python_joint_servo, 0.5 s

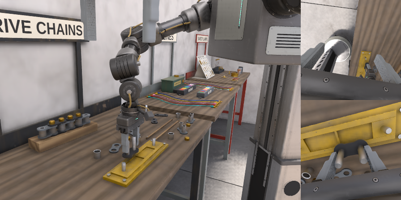R joints 71 0 -107 81 -70 -16 24, 446 -15 68, 0 0 -100, 55 83 0, 58. L joints 140 44 -136 109 -71 30 -164, 481 381 448, -1 0 -100, 77 -64 0, 110. Torso joints 932. Base. Camera 470 760 440, -11 -96 -25, -99 11 3
right.servo_j([1.239, 0.004, -1.872, 1.414, -1.224, -0.280, 0.427])
right.gripper.move(0.058)
left.servo_j([2.438, 0.760, -2.380, 1.898, -1.246, 0.517, -2.868])
left.gripper.move(0.110)
torso.move(0.932)
base.move(0.000, 0.000, 0.000)

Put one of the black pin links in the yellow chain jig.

right.servo_j([1.214, -0.070, -1.876, 1.365, -1.229, -0.291, 0.445])
right.gripper.move(0.048)
left.servo_j([2.438, 0.760, -2.380, 1.900, -1.246, 0.517, -2.867])
